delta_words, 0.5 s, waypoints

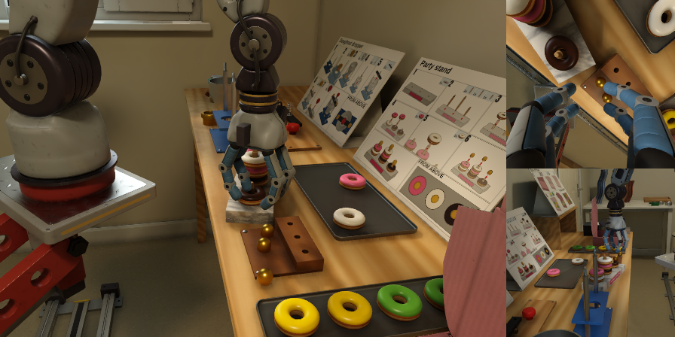R 12 315 600, 0 100 1, 86 0 -51, 40, tips 19 -28 147, 18 27 146, -18 28 146, -18 -27 146. Base. Camera 402, 1 41 91, 100 -2 0

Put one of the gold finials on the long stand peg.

R right 1 down 24 near 64 cw 18 close 6t500502500i500496499m500496500r500504499 B500500500
